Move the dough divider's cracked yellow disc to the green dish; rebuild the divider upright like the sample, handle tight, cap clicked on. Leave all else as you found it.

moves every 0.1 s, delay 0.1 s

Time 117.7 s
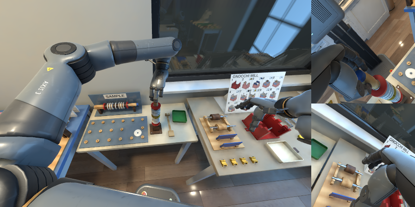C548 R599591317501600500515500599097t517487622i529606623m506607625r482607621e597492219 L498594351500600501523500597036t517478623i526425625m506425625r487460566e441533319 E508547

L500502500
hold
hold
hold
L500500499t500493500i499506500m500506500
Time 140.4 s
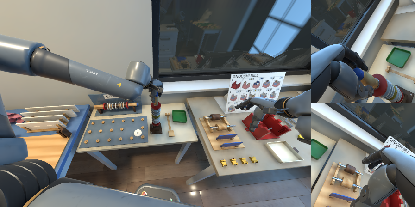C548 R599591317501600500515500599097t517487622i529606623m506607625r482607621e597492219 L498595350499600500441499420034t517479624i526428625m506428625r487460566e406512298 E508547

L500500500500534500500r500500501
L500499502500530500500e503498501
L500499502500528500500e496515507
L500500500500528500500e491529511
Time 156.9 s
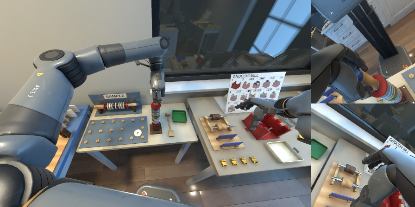C548 R599591317501600500515500599097t517487622i529606623m506607625r482607621e597492219 L498594350502600499504501600033t517478623i526428625m506428625r487460567e436537319 E508547

L499500501501534502500e524490501
L499499501501515502500
hold
hold
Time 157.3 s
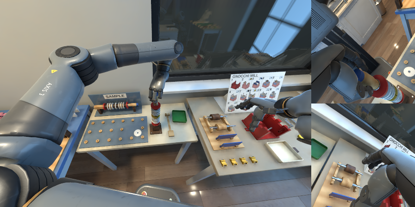C548 R599592317501600500515500599097t517487622i529606623m506607625r482607621e597492219 L498594350501600499535501594033t517478623i526428625m506428625r487460567e442534320 E508547

hold
hold
Lt500497500i500503500m500503500
Lt500495500i500505500m500505500e501495499
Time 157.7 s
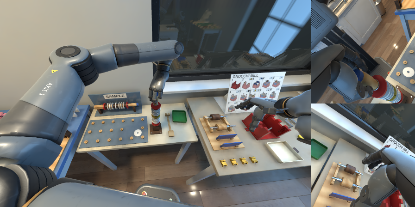C548 R599592317501600500515500599097t517487622i529606623m506607625r482607621e597492219 L498594350500600500534500594032t517477623i526429625m506429625r487460567e443534320 E508547

Lm500505500
Lt500496500i500505500m500505500
Lt500496500i500505500m500505500
Lt500501500i500505500m500502500
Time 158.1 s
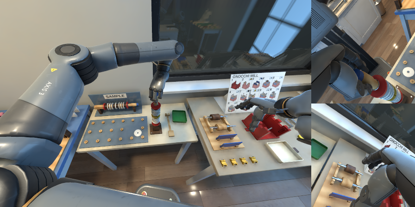C548 R599592317501600500515500599097t517487622i529606623m506607625r482607621e597493219 L498594350500600500534500594022t517474624i525435625m506435625r487460567e443533320 E508547

Lt500495499i500502499m500503499
Lt502483495i500506498m500507497r500500498
L500500499500497500500t503472491i499511496m500511495r500500497e500495499
L500500499500484500500t503472490i499513496m500512495e494492498
L500500500500469500500i499514495m500514494r500500497
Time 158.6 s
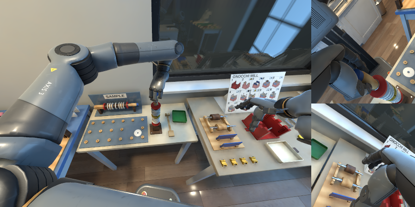C548 R599592317501600500515500599097t517487622i529606623m506607625r482607621e597492219 L498594350500600500529500596019t517471623i525436624m506436624r487460564e442531319 E508547

L499500500500455500500r500500497
L499499500500445499500r500500497
L499499500500441499500t504473490r500500497e451492486
L499499499500440499500
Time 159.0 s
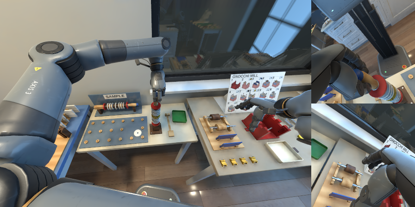C548 R599592317501600500515500599097t517487622i529606623m506607625r482607621e597493219 L498595350499600500460500592018t516471623i525436624m506436624r487460561e426530316 E508547

L500499499500440499500r500499497e452481475
L500499499500442499500
L500499500501447499500e470474473
L501499500501453499500t505473490r500499499
